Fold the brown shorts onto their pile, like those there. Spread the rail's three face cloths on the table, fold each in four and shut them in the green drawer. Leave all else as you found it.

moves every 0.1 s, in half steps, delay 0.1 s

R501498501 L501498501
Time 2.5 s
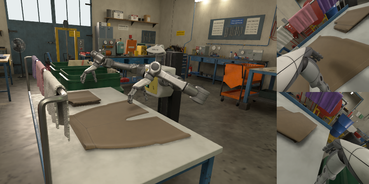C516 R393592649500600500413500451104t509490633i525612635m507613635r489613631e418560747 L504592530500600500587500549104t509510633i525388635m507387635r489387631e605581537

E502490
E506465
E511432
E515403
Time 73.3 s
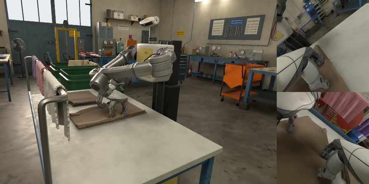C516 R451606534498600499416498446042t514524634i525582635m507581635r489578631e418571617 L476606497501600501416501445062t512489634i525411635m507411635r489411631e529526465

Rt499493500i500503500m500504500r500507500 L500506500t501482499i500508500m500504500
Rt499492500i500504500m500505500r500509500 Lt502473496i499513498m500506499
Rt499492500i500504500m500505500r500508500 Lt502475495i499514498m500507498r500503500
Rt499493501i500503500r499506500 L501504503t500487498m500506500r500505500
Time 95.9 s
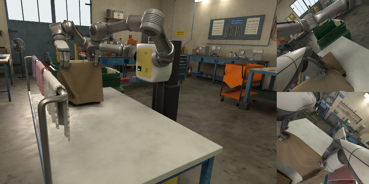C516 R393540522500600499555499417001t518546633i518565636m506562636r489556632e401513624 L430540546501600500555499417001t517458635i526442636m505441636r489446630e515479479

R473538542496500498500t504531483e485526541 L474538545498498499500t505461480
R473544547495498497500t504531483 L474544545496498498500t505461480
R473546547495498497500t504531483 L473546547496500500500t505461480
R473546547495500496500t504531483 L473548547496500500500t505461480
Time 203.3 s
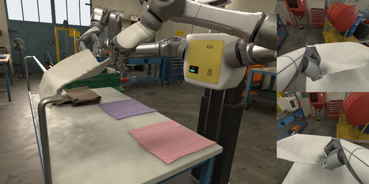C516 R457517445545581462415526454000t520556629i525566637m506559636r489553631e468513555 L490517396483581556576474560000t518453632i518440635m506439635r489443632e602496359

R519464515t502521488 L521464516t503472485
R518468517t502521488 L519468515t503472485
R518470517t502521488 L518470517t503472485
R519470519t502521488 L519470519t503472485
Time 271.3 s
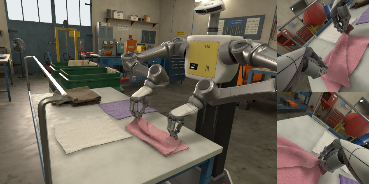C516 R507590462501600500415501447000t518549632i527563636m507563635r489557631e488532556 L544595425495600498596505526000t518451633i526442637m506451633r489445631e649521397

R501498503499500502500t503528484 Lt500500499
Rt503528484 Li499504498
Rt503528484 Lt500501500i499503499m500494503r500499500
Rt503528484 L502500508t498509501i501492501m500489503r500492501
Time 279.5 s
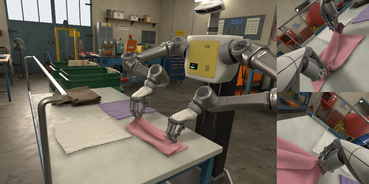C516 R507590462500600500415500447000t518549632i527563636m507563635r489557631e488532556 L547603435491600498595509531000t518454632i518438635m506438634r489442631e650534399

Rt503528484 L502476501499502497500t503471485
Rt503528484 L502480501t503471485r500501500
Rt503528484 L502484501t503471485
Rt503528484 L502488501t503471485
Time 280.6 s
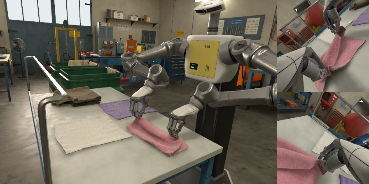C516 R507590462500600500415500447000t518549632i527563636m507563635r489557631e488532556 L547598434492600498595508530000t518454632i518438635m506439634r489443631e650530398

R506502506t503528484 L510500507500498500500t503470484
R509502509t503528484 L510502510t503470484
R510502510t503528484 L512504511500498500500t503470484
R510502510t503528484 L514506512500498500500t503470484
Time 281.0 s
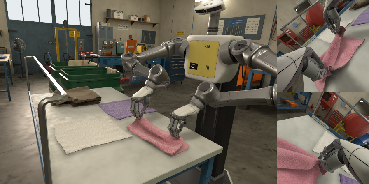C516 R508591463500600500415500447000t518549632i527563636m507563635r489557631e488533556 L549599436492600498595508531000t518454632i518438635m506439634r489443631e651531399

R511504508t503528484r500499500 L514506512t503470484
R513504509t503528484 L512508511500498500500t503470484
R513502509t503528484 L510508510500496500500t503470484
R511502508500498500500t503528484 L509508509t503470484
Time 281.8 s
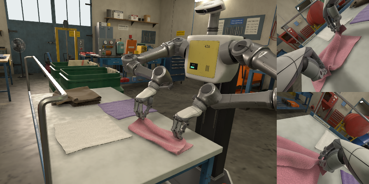C516 R512592465500600500416500446000t518549632i527563636m507563635r489556631e489536556 L553603438492600497594509534000t518454632i518438635m506439634r489443631e653535400

Rt503528484 L504500505t499501500i505505498m501499500r500494500
Rt503528484 L507498504t498512502i506496500m501494501r500491500
Rt503528484 L507498504t498510502i503498500m501498501r500495500
Rt503528484 Lt498512502i503493501m500495501r500494500e496494498
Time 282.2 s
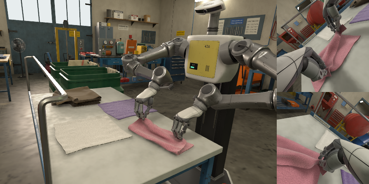C516 R513593465500600500416500446000t518549632i527563636m507563635r489556631e489536556 L554603439492600497594508534008t517460633i523437635m507435635r489436631e654535400

Rt503528484 L504498505t499504500i501497500m500499500r500497500
Rt503528484 L505498503t499504500i501495500m500495500r500495500
Rt503528484 L507500504t500499500i500499500m500499500r500499500
Rt503528484 L506500506t500503500i500496500m500496500r500496500
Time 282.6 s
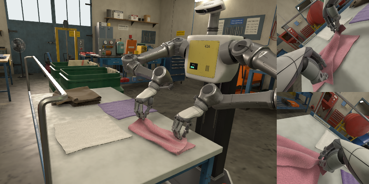C516 R513593465500600500416500446000t518549632i527563636m507563635r489556631e489536556 L555603439492600497594508534019t516467634i525432635m507433635r489432631e654534400

Rt503528484 L506498506t500502500i500498500m500498500r500498500
Rt503528484 L504498505t499505500i500495500m500495500r500494500
Rt503528484 L505496503t499507500i500493500m500493500r500493500
Rt503528484 L503492504t499507500i500493500m500493500r500493500
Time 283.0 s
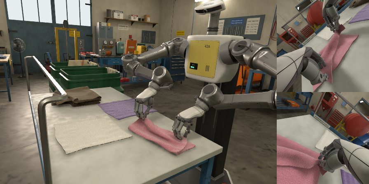C516 R513593465500600500416500446000t518549632i527563636m507563635r489556631e489536556 L556603440492600497594508534027t515471634i525428636m507428635r489427631e655534400

Rt503528484 L501488503
Rt503528484 L501482503r500498500
Rt503528484 L501480503
Rt503528484 L501478503
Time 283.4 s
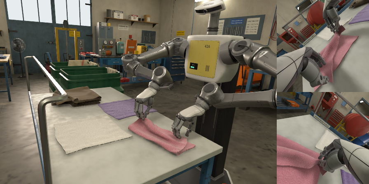C516 R513593465500600500416500446000t518549632i527563636m507563635r489556631e489536556 L556600440492600497594509534039t514477634i525422636m507422635r489421631e655533400

Rt503528484 L501480503
Rt503528484 L501482503
Rt503528484 L501486503
Rt503528484
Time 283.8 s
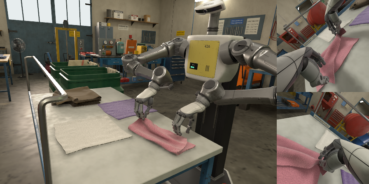C516 R513593465500600500416500446000t518549632i527563636m507563635r489556631e489536556 L556597440492600497594508534039t514477634i525422636m507422635r489421631e655531399

Rt503528484
Rt503528484
Rt503528484
Rt503528484 L501500503499500502500t501496500i500503500m500503500r500503500
Rt503528484 L502504505498500504500t500497500i500502500m500501500r500505500
Rt503528484 L502510508499500506500t501486497i499507499m500504499
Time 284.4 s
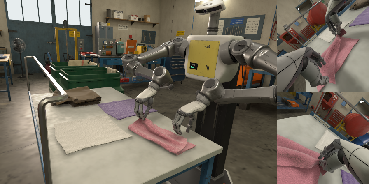C516 R513593465500600500416500446000t518549632i527563636m507563635r489556631e489536556 L556597440492600497594509534038t514476634i525422636m507422635r489421631e656531399

Rt503528484 L502516508498500508500t500498500i500502500m500502500r500501500
Rt503528484 L504518509497500510500t500494499i499504500m500502500r500501500
Rt503528484 L504518509497498510500t501488497i499508498m500505499
Rt503528484 L504516509495498509500t500503501i500501500m500502500
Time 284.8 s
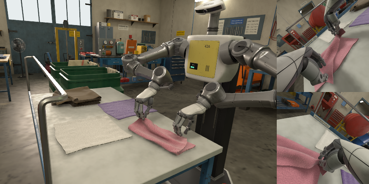C516 R513593465500600500416500446000t518549632i527563636m507563635r489556631e489536556 L557600441486599495593514534027t515469634i525427635m507425635r489425631e658535401

Rt503528484 L504514509495500509500t499506501i501498500
Rt503528484 L504512509
Rt503528484 Lm500499500
Rt503528484 L501500503499500502500
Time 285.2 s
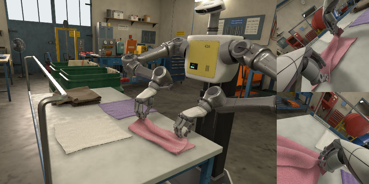C516 R513593465500600500416500446000t518549632i527563636m507563635r489556631e489536556 L557603442481598493592520534028t515471634i525427635m507427635r489426631e660541403

Rt503528484 Le495496497
Rt503528484 L501498503
Rt503528484
Rt503528484
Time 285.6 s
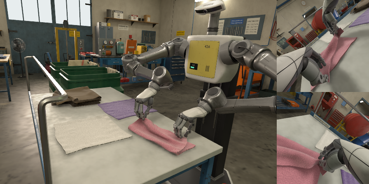C516 R513593465500600500416500446000t518549632i527563636m507563635r489556631e489536556 L557603442480598493592521534029t515472634i525427635m507427635r489426631e660540403

Rt503528484 L501500503
Rt503528484 L499504502
Rt503528484 L499504502
Rt503528484 L499504502
Rt503528484
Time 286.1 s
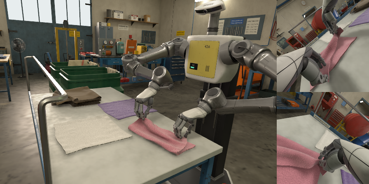C516 R513593465500600500416500446000t518549632i527563636m507563635r489556631e489536556 L557604442480598493592521534029t515472634i525427635m507427635r489426631e660541403

Rt503528484 L501502503
Rt503528484 L501502503
Rt503528484
Rt503528484
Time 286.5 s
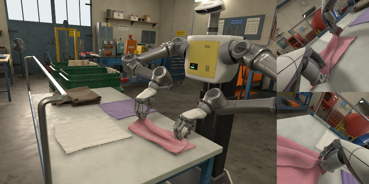C516 R513593465500600500416500446000t518549632i527563636m507563635r489556631e489536556 L557605442480598493592521534028t515472634i525427635m507427635r489426631e660541403

Rt503528484
Rt503528484
Rt503528484
R503498504t503528484
R508500507t503528484 L499500502
R513502509t503528484 L499502502
R518504510500502500500t503528484
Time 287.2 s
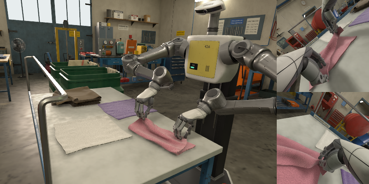C516 R514593466500600500416500446000t518549632i527563636m507563635r489556632e489536556 L557605442480598493592521534028t515472634i525427635m507427635r489426631e660541403

R519506510t503528484e506506494
R521506511t503528484e503502495
R521504511t503528484 L501502503t500501501
R518502510t503528484
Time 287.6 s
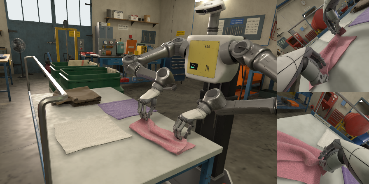C516 R518594468500600500415500447000t518549632i527563636m507563635r489556632e490538556 L557605442480598493592521534028t515471634i525427635m507427635r489426631e660541403

R512502507t503528484 L499502502
Rt503528484
R501500503t503528484 Lt500502500
Rt503528484
Rt503528484
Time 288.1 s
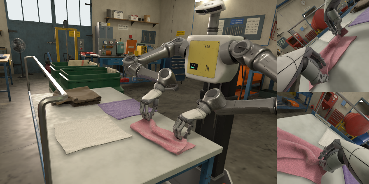C516 R520595469500600500415500447000t518549632i527563636m507563635r489556632e490538555 L557605442480598493592521534029t515472634i525427635m507427635r489426631e660541403

Rt503528484
Rt503528484
Rt503528484 L501504503
Rt503528484
Rt503528484
Rt503528484
Rt503528484 L501502503
Rt503528484 L504502502500502500500
Rt503528484 L505504503499504502500
Rt503528484 L510504503499504502500
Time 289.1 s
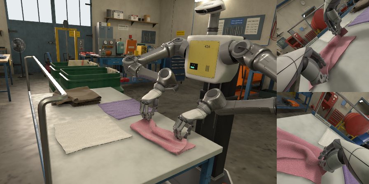C516 R520595469500600500415500447000t518549632i527563636m507563635r489556632e490538555 L557605442480598493592521532027t515471634i525427635m507427635r489426631e660541403

Rt503528484 L512502502500506500500t499503501
Rt503528484 L512502502500506500500t499505501
Rt503528484 L513504500500506500500
Rt503528484 L515504501500508500500t499506501
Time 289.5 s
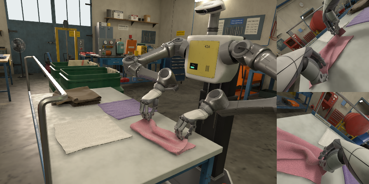C516 R520595469500600500415500447000t518549632i527563636m507563635r489556632e490538555 L559605442480598494593521529026t515469634i525427635m507427635r489426631e662539403

Rt503528484 L516504500500508500500t499507501
Rt503528484 L517506498500508500500t499508501
Rt503528484 L517506498500508500500
Rt503528484 L517506498500508500500t498509501
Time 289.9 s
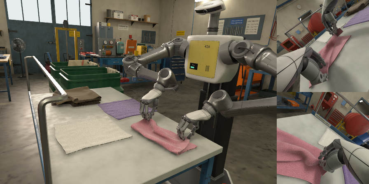C516 R520595469500600500415500447000t518549632i527563636m507563635r489556632e490538555 L562606442480598495595521523025t516468633i525427635m507427635r489426631e667535403

Rt503528484 L517506498500508500500t498510502
Rt503528484 L515506497500506500500t498511502
Rt503528484 L513506498500504500500t498512502
Rt503528484 L511506497500504500500t498512502
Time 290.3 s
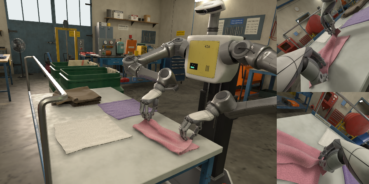C516 R520595469500600500415500447000t518549632i527563636m507563635r489556632e490538555 L564605441479598496596521519026t515469633i525427635m507426635r489426631e669533403

Rt503528484 L510506499t498512502
Rt503528484 L507506499499502502500t498513502
Rt503528484
Rt503528484 L502506501500500500500t498513502
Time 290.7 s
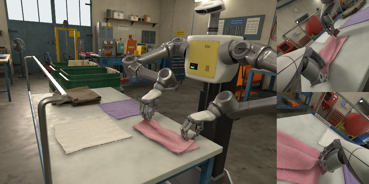C516 R520595469500600500415500447000t518549632i527563636m507563635r489556632e490538555 L566605441479598496596521517027t515470634i525427635m507427635r489426631e671531403

Rt503528484
Rt503528484 Lt498513501
Rt503528484 Lt498513501
Rt503528484 L503506499500500500500
Rt503528484 L502506501501500498500
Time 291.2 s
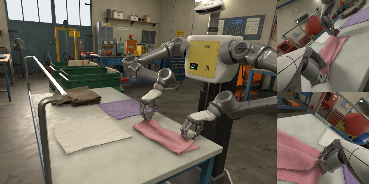C516 R520595469500600500415500447000t518549632i527563636m507563635r489556632e490538555 L566605441479598496596521517029t515472634i525427635m507427635r489426631e671531403

Rt503528484 L502508501501500494500t499503501r500502500
Rt503528484 L502508501500500491500t500494499i499502500m500502500r500505500
Rt503528484 L501506503499500493500t501489498i499505499m500503499
Rt503528484 L499506502501500494500t501490498
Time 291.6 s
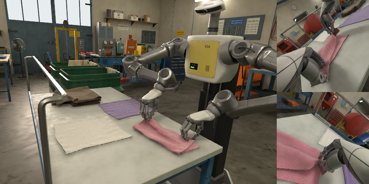C516 R520595469500600500415500447000t518549632i527563636m507563635r489556632e490538555 L566606441484599497597516517027t515470634i525428635m507427635r489429631e668530402

Rt503528484 L497504501501500494500t500495499r500502500
Rt503528484 Lt499501500i500501500m500501500r500502500
Rt503528484 Lt499503501r500502500
Rt503528484 L501504503t499504501i500499501m500500501
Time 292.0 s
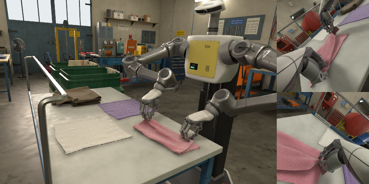C516 R520595468500600500415500447000t518549632i527563636m507563635r489556632e490538555 L566606441487599498598513517017t516463632i524431634m507429634r489432631e667529402

Rt503528484 Lt499504501
Rt503528484 Lr500501500
Rt503528484
Rt503528484 Lr500501500
Rt503528484 Lt499504501r500501500
Rt503528484 L504506502
Rt503528484 L505506503499500502500r500498500
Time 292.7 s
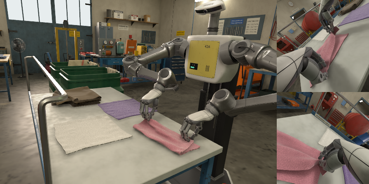C516 R520595469500600500415500447000t518549632i527563636m507563635r489556632e490538555 L565606441487599498598513517018t516465633i524431635m507430635r489434631e667529402

Rt503528484 L505506503500500504500r500497500
Rt503528484 L503508504500500504500t500499500i500502499m500501500r500501500
Rt503528484 L501508503500498504500t500490498i500507498m500504499r500502500
Rt503528484 L499506502499498506500t502479493i499514496m499507498
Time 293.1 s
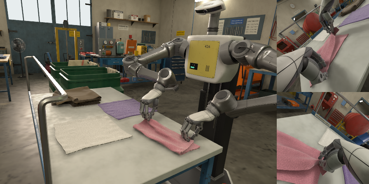C516 R520595469500600500415500447000t518549632i527563636m507563635r489556632e490538555 L566606441484599497597516517015t517463632i524432634m507430635r489434631e669531402

Rt503528484 L497506501499500506500t503471487i498518493m499509496
Rt503528484 L497504501498500508500t502476488i498516494m499509497r500502500
Rt503528484 L499504502498500508500t501479490i498515495m500508498
Rt503528484 L499504502497500510500t501479490r500502500
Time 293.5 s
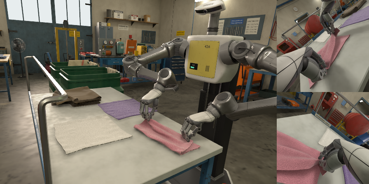C516 R520595468500600500415500447000t518549632i527563636m507563635r489556632e490538555 L565607441478598496596522517000t519452630i524437633m506438632r489436631e671533404

Rt503528484 L497504501497500510500t502478489i498517494m500506499r500502500
Rt503528484 L496504500498500508500t502477488i498518493m500507498r500503500
Rt503528484 Lt502476488i498519493r500503500
Rt503528484 L497502501t502476488m500507498r500503500
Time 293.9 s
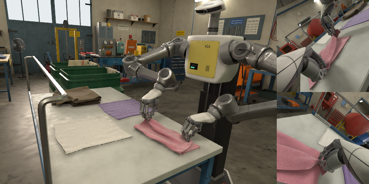C516 R520595469500600500415500447000t518549632i527563636m507563635r489556632e490538555 L564607441473596495595527517000t519452630i525437634m506440633r489439631e673535405

Rt503528484 L499504502t502476487i497520492
Rt503528484 L499506502t502476487m500507498r500502500
Rt503528484 Lt502475487r500502500
Rt503528484 Lt502475487i494520492
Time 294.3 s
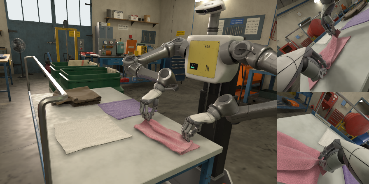C516 R520595469500600500415500447000t518549632i527563636m507563635r489556632e490538555 L564607440473596495595528517000t519450630i528438635m507442633r489441631e673535405

Rt503528484 Lt502476487m499506497r500502500
Rt503528484 Lt502477488i495522491m499507497r500502500
Rt503528484 Lt501483491
Rt503528484 Lt501483491
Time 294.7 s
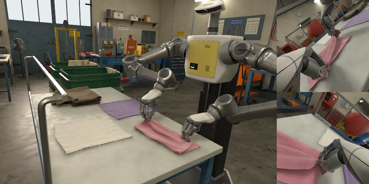C516 R520595469500600500415500447000t518549632i527563636m507563635r489556632e490538555 L564607441473596495595528517000t520442627i528440635m506445632r489444631e673536405

Rt503528484 Lt501484491i491517493m500504499r500501500
Rt503528484 Lt500485492i491515494m500504499r500502500
Rt503528484 L501498503500500500500t500485491i491516493
Rt503528484 Lt501484491i492519492r500502500
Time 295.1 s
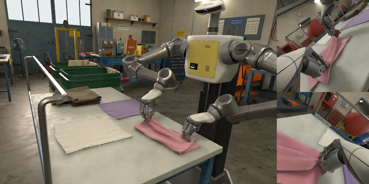C516 R520595469500600500415500447000t518549632i527563636m507563635r489556631e490538555 L564606441473596495595528517000t521439627i529441635m506447632r489445631e673535405

Rt503528484 Lt501484490i492520491m500504498
Rt503528484 L500502500t501482490i493523490
Rt503528484 Lt501482489i494525489r500501500
Rt503528484 L499498502t501482489m500503499
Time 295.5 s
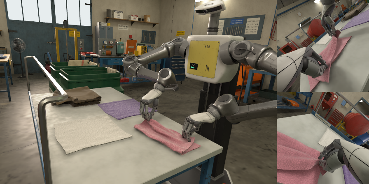C516 R520595469500600500415500447000t518549632i527563636m507563635r489556631e490538555 L564606440473596495595528517000t521440628i529441636m506449631r489446631e673535405

R504500502t503528484 L501492503t501482489m500503499r500501500
R508502502t503528484 L501486503t501485491i492520491m500502500
R510502503500498500500t503528484 L501482503t499498498i493513494m500496501r500496500
R510502503t503528484 L501482503t497512504i496505498m500492503r500493500
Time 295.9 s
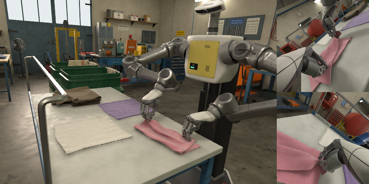C516 R521595468500600500415500447000t518549632i527563636m507563635r489556631e490539555 L564605440473596495595528517000t520441629i526437637m506450631r489447631e673534405

R510502503t503528484 L501488503499498497500t496521505i501500498m500489503r500489500
R512502504t503528484 L499494502t496523506i500494500m500489503r500488500
R512504502500498500500t503528484 L499496502500496496500t496522504i500490500m500490501r500488500
R514504503t503528484 L501496503500496496500t497515501i500489500m500486501r500490500
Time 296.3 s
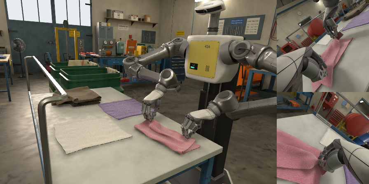C516 R523596469500600500416500446000t518549632i527563636m507563635r489556631e491540554 L564603440475597495595526519013t516464634i525433636m506437634r489433631e672533404

R514504503500498500500t503528484 L501494503500496496500t498512500i499490499m500486501r500489500
R514502503t503528484 L502494501500494496500
R512502502t503528484 L502496501500494496500
R510502503500498500500t503528484 L501496503500496496500i500499500r500499500
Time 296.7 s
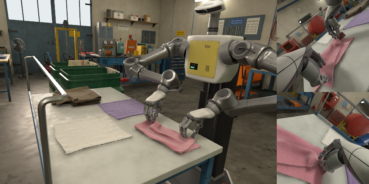C516 R526597469500600500416500445000t518549632i527563636m507563635r489556631e492541553 L564602440478597495595523522036t514475634i524423635m506423635r489422631e670532403

R510502503t503528484 L501494503500496496500
R510502503t503528484 L501494503500496496500
R508502502t503528484 L501496503500496496500
R505500503t503528484
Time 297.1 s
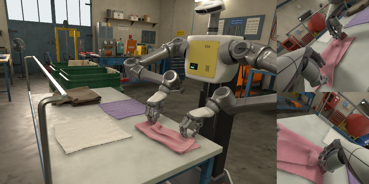C516 R527598469500600500417500444000t518549632i527563636m507563635r489556631e493542553 L564601440481598495595519525037t514476634i525423635m506423635r489422631e668532403

Rt503528484
Rt503528484
Rt503528484
Rt503528484
Rt503528484
Rt503528484 L501502503
Rt503528484 L503506504
